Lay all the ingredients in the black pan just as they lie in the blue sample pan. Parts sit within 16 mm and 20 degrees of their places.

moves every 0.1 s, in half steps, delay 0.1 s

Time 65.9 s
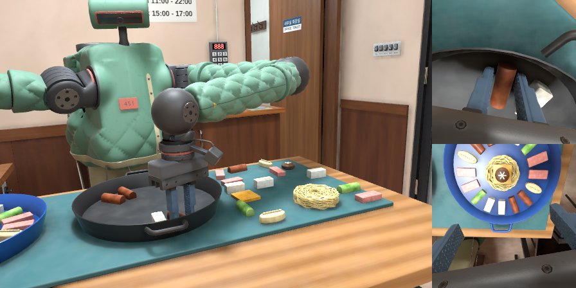C512 R371507401500600500419500442110e267498455 L481571407500600500427500432027e555505510

L501450502e490478492
L503436503e490470492
L512440507500500500540e495476497
L535450515500502500540e511484511
L562462520500504500540e528488527
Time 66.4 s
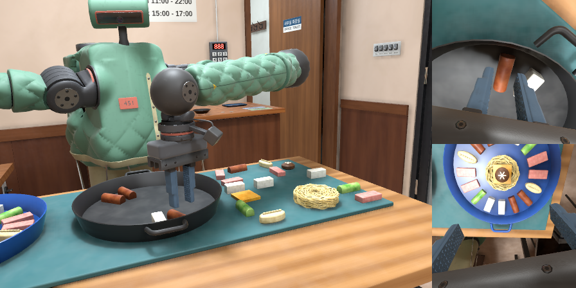C512 R371507401500600500419500442110e267498455 L482561408500600500427500432027e556498511

L585478529500504500540
L603490534500504500540
L606498537500504500526
L608498537500506500500e547510551
L608496537500506500500e543504550
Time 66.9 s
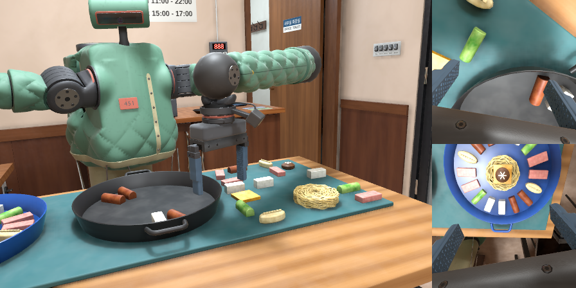C512 R371507401500600500419500442110e267498455 L504556415500600500424500435108e569497524

L610496538500504500500e541502551
L608498539500504500500
L608498537500506500500
L610502536500506500500
L607508535500504500500e529512546
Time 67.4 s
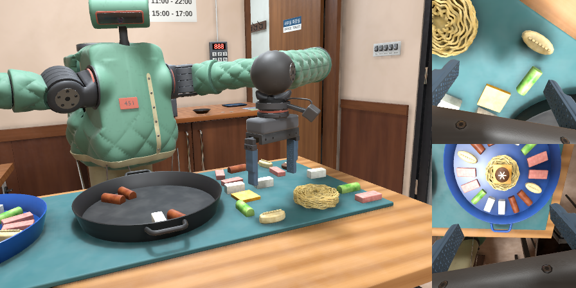C512 R371507401500600500419500442110e267498456 L532556424499600500421499439108e582498541

L591520531499504498500e523514537
L571528526e515520525
L545534519502502499500e507526511
L521532509e497520497
L507518504
